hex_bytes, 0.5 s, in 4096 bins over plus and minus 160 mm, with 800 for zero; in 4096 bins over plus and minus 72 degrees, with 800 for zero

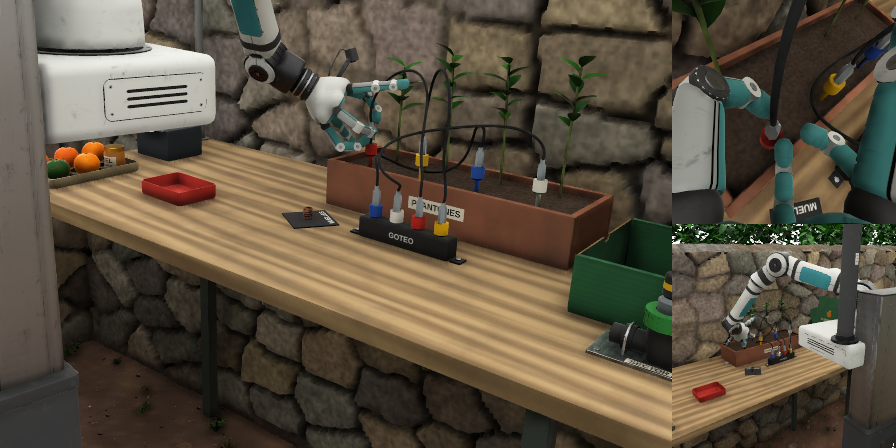R 90 312 1483, 86 51 2, -31 55 -77, 33, tips 0 -25 133, 111 -36 131, 14 19 133, -15 21 133, -110 -36 131. Base. Camera 476, 1 33 95, 100 -4 0

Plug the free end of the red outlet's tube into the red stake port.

7847D27AB800800800CA38008008007FF80A8048008008008117EF7F97F47FC800800800800
